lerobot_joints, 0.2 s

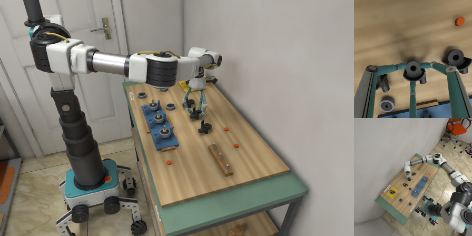R joints 88 34 -101 77 -91 76 -2, 601 -135 47, 0 0 -100, -70 -71 0, 41, tips 0 -26 199, 24 15 199, -23 13 199. Torso joints 336. Base. Camera 211 -1129 782, 22 78 -59, 96 -30 -3
{"j1.pos": 87.9, "j2.pos": 34.0, "j3.pos": -101.2, "j4.pos": 76.7, "j5.pos": -91.3, "j6.pos": 75.6, "j7.pos": -1.9, "grip.pos": 24, "thumb_x.pos": 0.0, "thumb_y.pos": -26.3, "thumb_z.pos": 198.6, "index_x.pos": 23.7, "index_y.pos": 14.7, "index_z.pos": 199.4, "middle_x.pos": -23.4, "middle_y.pos": 13.2, "middle_z.pos": 199.1, "t1.pos": 336.0, "forward.pos": 0.0, "left.pos": 0.0, "turn_left.pos": 0.0}

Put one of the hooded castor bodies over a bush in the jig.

{"j1.pos": 90.7, "j2.pos": 36.2, "j3.pos": -100.3, "j4.pos": 80.5, "j5.pos": -90.3, "j6.pos": 78.4, "j7.pos": -0.7, "grip.pos": 15, "thumb_x.pos": 0.0, "thumb_y.pos": -11.3, "thumb_z.pos": 194.7, "index_x.pos": 3.7, "index_y.pos": 2.2, "index_z.pos": 192.6, "middle_x.pos": -3.6, "middle_y.pos": 2.2, "middle_z.pos": 192.5, "t1.pos": 336.1, "forward.pos": 0.0, "left.pos": 0.0, "turn_left.pos": 0.0}
